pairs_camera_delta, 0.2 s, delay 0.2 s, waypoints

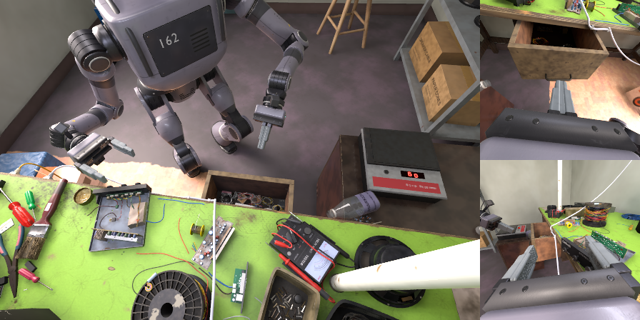R -345 12 645, 89 40 -23, -46 68 -57, 94. L 71 -47 750, -26 96 9, -93 -27 23, 0. Camera 1361, -7 -50 -86

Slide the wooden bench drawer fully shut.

R: position x=+0 y=+0 z=+0 | L: position x=-28 y=+77 z=+20 rotation rx=+4.7 ry=-4.0 rz=-10.8
